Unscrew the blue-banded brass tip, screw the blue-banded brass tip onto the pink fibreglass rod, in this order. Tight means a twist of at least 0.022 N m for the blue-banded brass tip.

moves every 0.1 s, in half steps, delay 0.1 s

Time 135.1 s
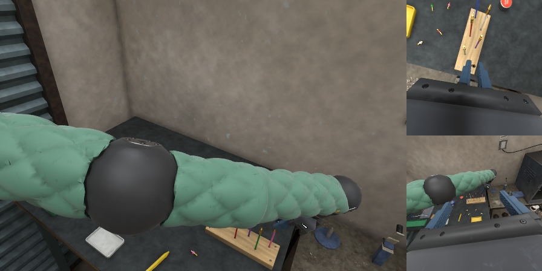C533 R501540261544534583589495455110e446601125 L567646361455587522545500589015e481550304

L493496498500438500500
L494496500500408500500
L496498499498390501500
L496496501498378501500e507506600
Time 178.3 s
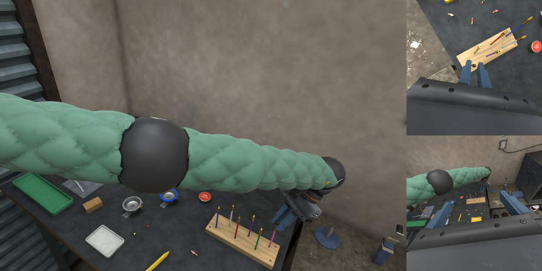C533 R501540261544534583589495454110e446602124 L566647360457587475449500586015e484547322

L501492498498376499500
L500496500498378501500
L501498502498376501500
L502498501500378500500
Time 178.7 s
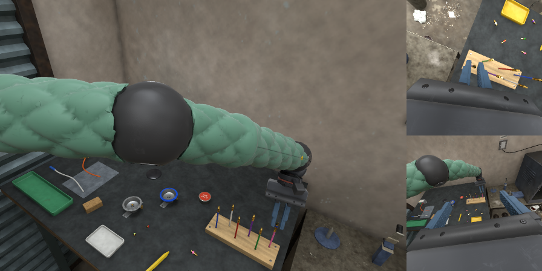C533 R500540261544534583589495455110e446602124 L567647359493587450401500513015e483533317

L501496504500382500500e491458453
L501496502500384500500
L499496502500392500500
L497498503500414500500e489470468
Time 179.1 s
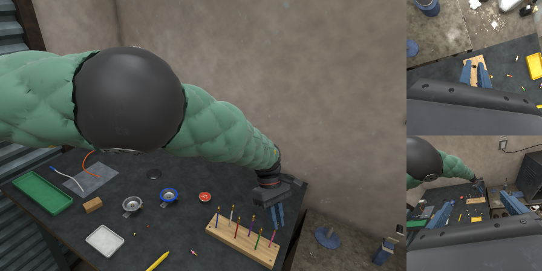C533 R500540261544534583589495455110e446602125 L568647360533586462425500434015e479522304

L497498505500438500485e492466494
L498498507500468500500
R498498507
hold
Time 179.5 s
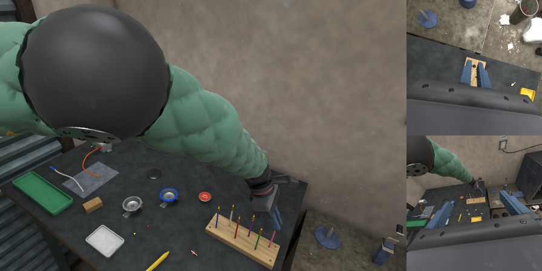C533 R500540261544534583589495454110e446602125 L568647360545586477455500411007e478515302

L496498501502510501500
R496496501 L498498501502540501500
L498498499500574500500
L496498499499598498500
